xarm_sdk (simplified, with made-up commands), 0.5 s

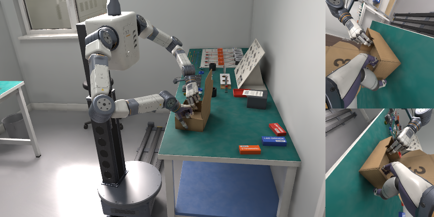R 456 -116 38, 43 0 -90, 1 100 0, 35, tips 15 22 125, 23 72 126, 6 72 125, -10 40 64, -21 39 59. L 456 105 38, 43 -1 -90, 1 100 0, 35, tips 15 -22 125, 24 -72 125, 6 -72 126, -10 -40 64, -22 -40 57. Base. Camera 769 -1355 764, -30 84 -44, 95 31 -6
right.set_servo_cartesian([455.7, -115.6, 38.4, 179.9, 25.5, 179.6])
right.set_gripper_position(314)
right.move_thumb(14.6, 21.6, 124.6)
right.move_index(23.4, 72.3, 125.8)
right.move_middle(6.0, 71.9, 125.3)
right.move_ring(-9.9, 39.7, 63.6)
right.move_little(-21.1, 38.8, 59.1)
left.set_servo_cartesian([456.5, 104.6, 38.4, -179.8, 25.4, 179.5])
left.set_gripper_position(314)
left.move_thumb(14.9, -21.7, 124.8)
left.move_index(23.7, -71.9, 125.5)
left.move_middle(5.9, -72.3, 125.6)
left.move_ring(-9.8, -39.8, 64.0)
left.move_little(-21.7, -39.8, 57.0)
base.move(0.0, 0.0, 0.0)

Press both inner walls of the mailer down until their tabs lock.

right.set_servo_cartesian([457.6, -115.8, 45.6, 180.0, 25.0, 179.6])
right.set_gripper_position(321)
right.move_thumb(14.6, 20.5, 124.7)
right.move_index(23.4, 72.6, 125.8)
right.move_middle(6.0, 72.2, 125.3)
right.move_ring(-9.8, 40.9, 69.9)
right.move_little(-20.4, 38.8, 59.3)
left.set_servo_cartesian([459.2, 105.7, 46.4, -179.9, 25.0, 179.5])
left.set_gripper_position(322)
left.move_thumb(15.0, -20.8, 124.9)
left.move_index(23.7, -72.2, 125.5)
left.move_middle(5.8, -72.6, 125.6)
left.move_ring(-9.7, -40.4, 67.3)
left.move_little(-20.8, -39.5, 59.1)
base.move(0.1, -0.1, 0.0)
